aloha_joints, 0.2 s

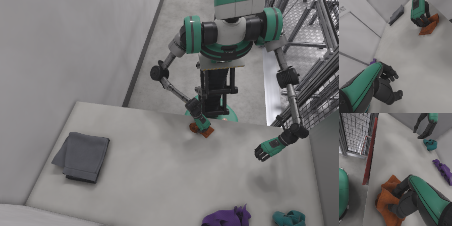R joints 13 43 -26 115 49 -74 -10, 403 -171 860, -12 -11 -99, 69 71 -16, 13, tips 15 21 124, 23 48 125, 4 50 125, -13 49 123, -27 49 110. L joints 56 19 -34 57 71 -74 -64, 617 114 931, 12 -3 -99, -23 97 -6, 34, tips 15 -22 124, 21 -71 125, 4 -71 125, -13 -72 122, -28 -74 109. Torso joints 321. Base. Camera 908 -316 1950, -49 -4 -87, 5 100 -8
[0.974, 0.328, -0.599, 1.003, 1.234, -1.290, -1.125, 0.36, 0.015, -0.022, 0.124, 0.021, -0.071, 0.125, 0.004, -0.071, 0.125, -0.013, -0.072, 0.122, -0.028, -0.074, 0.109, 0.228, 0.746, -0.451, 2.013, 0.847, -1.283, -0.167, 0.13, 0.015, 0.021, 0.124, 0.023, 0.048, 0.125, 0.004, 0.050, 0.125, -0.013, 0.049, 0.123, -0.027, 0.049, 0.110, 0.321, 0.000, 0.000, 0.000]

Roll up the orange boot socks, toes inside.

[0.977, 0.325, -0.600, 0.996, 1.234, -1.290, -1.127, 0.35, 0.015, -0.022, 0.124, 0.021, -0.072, 0.125, 0.004, -0.072, 0.125, -0.013, -0.072, 0.122, -0.028, -0.074, 0.109, 0.224, 0.743, -0.453, 2.007, 0.847, -1.275, -0.171, 0.00, 0.020, 0.064, 0.108, 0.019, 0.027, 0.115, 0.005, 0.037, 0.119, -0.013, 0.047, 0.122, -0.027, 0.049, 0.110, 0.321, 0.000, 0.000, 0.000]
